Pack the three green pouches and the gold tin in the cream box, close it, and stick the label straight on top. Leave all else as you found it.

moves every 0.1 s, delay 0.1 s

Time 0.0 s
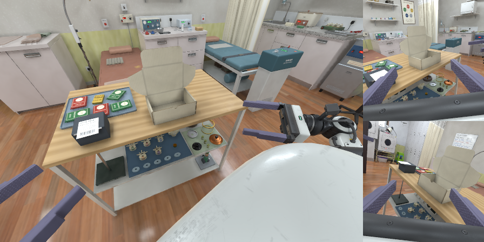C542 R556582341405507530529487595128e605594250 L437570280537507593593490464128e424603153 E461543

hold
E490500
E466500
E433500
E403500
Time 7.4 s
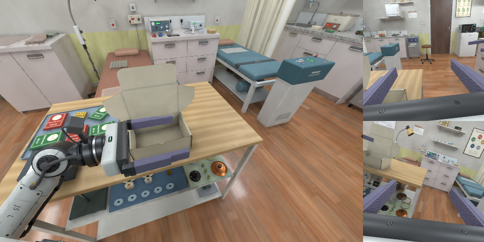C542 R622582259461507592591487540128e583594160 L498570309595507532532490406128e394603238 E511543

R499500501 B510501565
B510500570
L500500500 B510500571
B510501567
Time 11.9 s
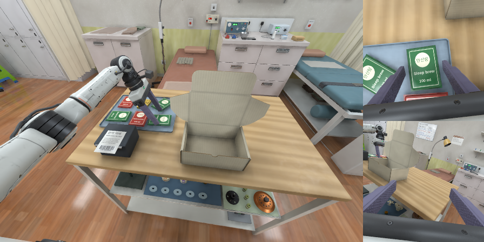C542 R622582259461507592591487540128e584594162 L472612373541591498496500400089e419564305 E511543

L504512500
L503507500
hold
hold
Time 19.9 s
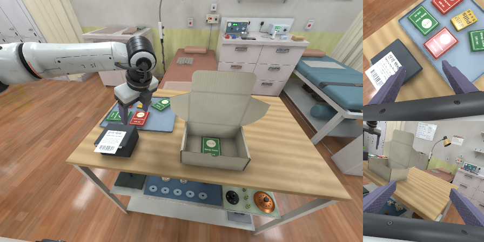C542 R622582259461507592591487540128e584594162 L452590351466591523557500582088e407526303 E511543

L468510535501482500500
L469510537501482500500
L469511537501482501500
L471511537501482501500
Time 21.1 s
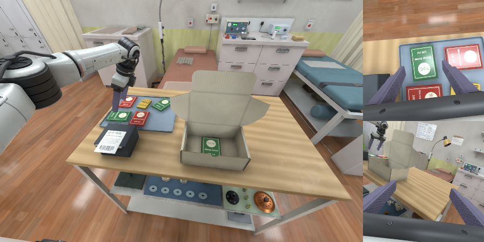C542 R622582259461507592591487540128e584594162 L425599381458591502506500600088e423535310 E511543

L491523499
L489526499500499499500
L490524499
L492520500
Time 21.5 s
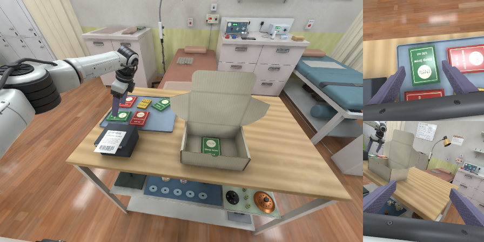C542 R622582259461507592591487540128e584594162 L421606380458591502505500600088e421538310 E511543

L494516500
L495514500
L495513500
L497508501
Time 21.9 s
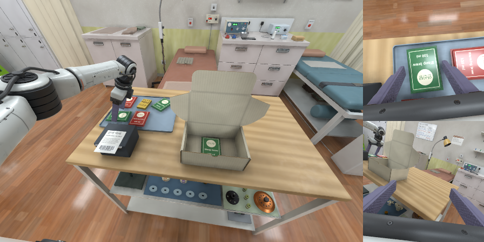C542 R622582259461507592591487540128e584594162 L418614380459591502505500600088e420542309 E511543

hold
hold
L501499500500500500482
hold
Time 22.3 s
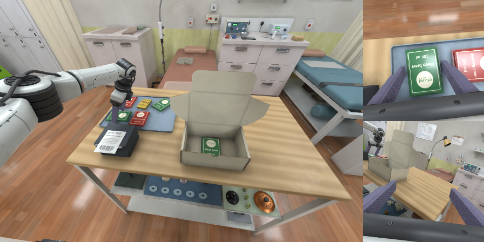C542 R622582259461507592591487540128e584594162 L417616381459591502505500600088e420543309 E511543

L500500500
hold
hold
L500500500500500500496
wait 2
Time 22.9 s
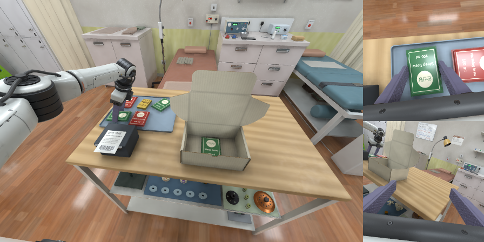C542 R622582259461507592591487540128e584594162 L418616381459591502505500600072e420543309 E511543

L501484498
L503468495500501500500
L507460489500504500500
L512461482500507500500
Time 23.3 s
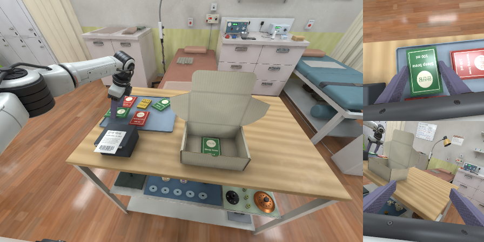C542 R622582259461507592591487540128e584594162 L419607379459591503507500600072e418539309 E511543

L518465472500511500500e472478488
L524471464499515500500e472478485
L526475460499518500500e474484485
L527477459499518500500e480487487
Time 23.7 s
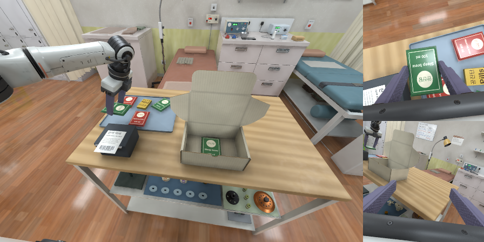C542 R622582259461507592591487540128e584594162 L427593366460591512526499597072e406530303 E511543

L528477458499518500500e485489489
L528477458498518500500e490488491
L529478460498518500500e495481492
L531479462499519500500e500480494
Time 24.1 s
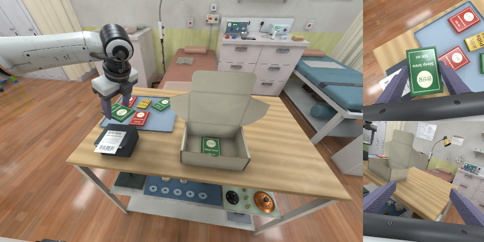C542 R622582259461507592591487540128e584594162 L439583348464591522552499586072e398524298 E511543

L534483465499519500500e506483498
L537487470499519500500e511478499
L541491476499519500500e517480503
L544495481499520500500e522487508
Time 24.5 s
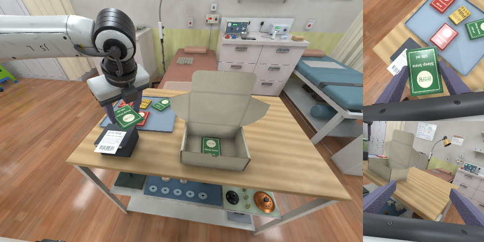C542 R622582259461507592591487540128e584594162 L454576334472591532574500567072e399515296 E511543

L547500487499520499500e525493511
L549505491500519499500e529496512
L551508497500519500500
L553511501500519500500
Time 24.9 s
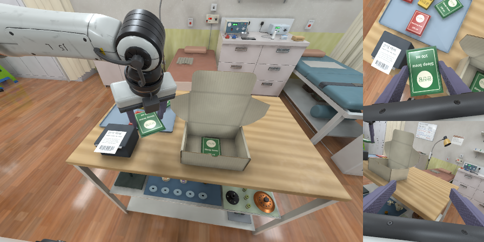C542 R622582259461507592591487540128e584594162 L475577328482591538590500543072e411511300 E511543

L555513503500519499500
L555514504500520499500
L555514504500520499500
L556514504500519499500
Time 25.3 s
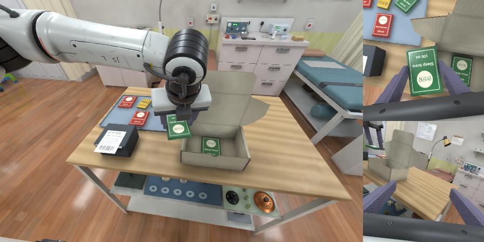C542 R622582259461507592591487540128e584594162 L499582330493591541599501514072e427513306 E511543

L556514503500518499500e537508505
L554514502501516499500e537507502
L545513500501511499500
L534510499500505499500
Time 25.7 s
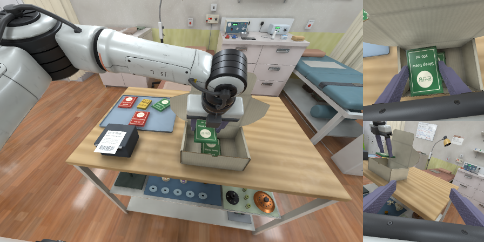C542 R622582259461507592591487540128e584594162 L523589330504591541599501489072e444517309 E511543

L519505499500502499500
hold
hold
hold
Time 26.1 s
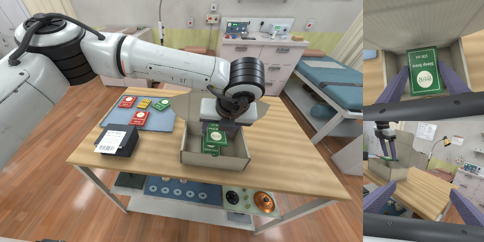C542 R622582259461507592591487540128e584594162 L530591330506591541599500486072e452520308 E511543

L500512502
L500526503
L500534503
L500535503
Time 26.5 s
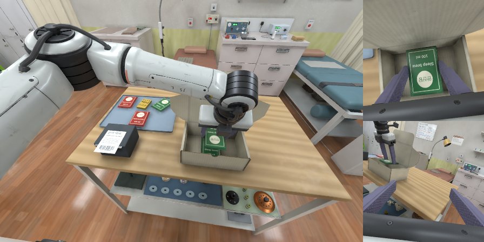C542 R622582259461507592591487540128e584594162 L530598331506591541599500486072e452523309 E511543

L500529502
L500522501
L500516500
L500512500
